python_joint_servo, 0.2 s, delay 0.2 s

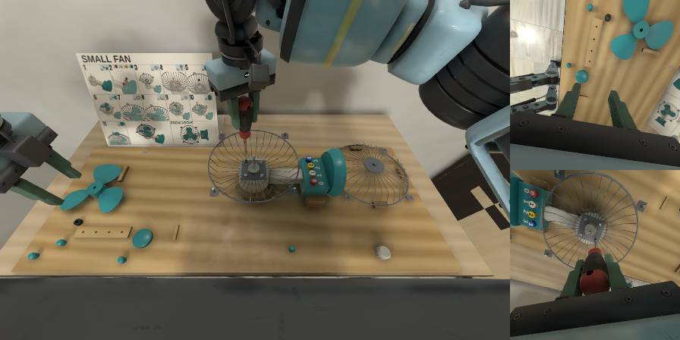R joints 130 6 -85 78 -81 98 40, 518 23 258, -1 1 -100, -53 85 1, 32. L joints 105 77 -57 130 99 -106 -37, 370 352 227, 0 0 -100, 100 -1 0, 46. Torso joints 365. Base. Head 0 55. Camera 201 0 515, 58 0 -82, 0 -100 0
right.servo_j([2.273, 0.109, -1.479, 1.354, -1.414, 1.711, 0.704])
right.gripper.move(0.032)
left.servo_j([1.826, 1.342, -0.988, 2.270, 1.737, -1.857, -0.644])
left.gripper.move(0.046)
torso.move(0.365)
base.move(0.000, 0.000, 0.000)
head.move(0.001, 0.954)

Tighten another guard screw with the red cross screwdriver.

right.servo_j([2.294, 0.111, -1.517, 1.355, -1.379, 1.675, 1.657])
right.gripper.move(0.000)
